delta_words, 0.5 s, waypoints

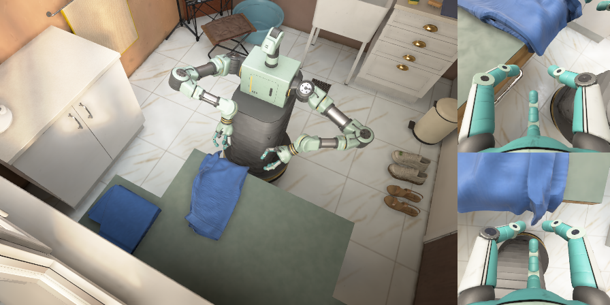R -34 1341 808, -16 92 -37, -62 20 76, 32, tips 0 -24 146, 21 12 147, -21 12 147. L 206 1351 699, -76 63 -16, -48 -39 79, 55, tips 0 35 147, 31 -18 147, -31 -18 147. Base. Camera 2183, 0 87 49, 100 0 0

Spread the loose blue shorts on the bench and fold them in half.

R left 6 down 32 near 15 open 1t500500500i500500500m500500500 L right 0t500500500i500500500m500500500 B500500500
